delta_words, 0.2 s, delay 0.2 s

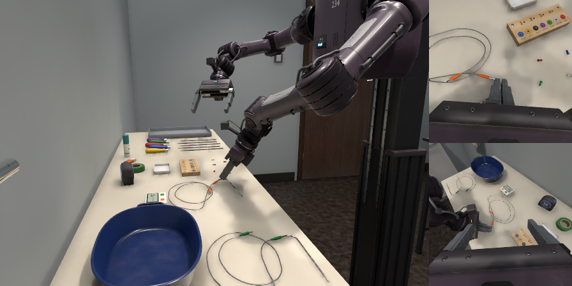R -17 141 1097, -25 67 -70, -93 5 37, 110. L 28 347 1004, -50 84 19, 36 0 93, 3. Camera 374, 0 23 97, 100 1 0

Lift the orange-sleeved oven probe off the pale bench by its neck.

R right 0 tipaway 0 L left 6 up 69 near 18 close 3
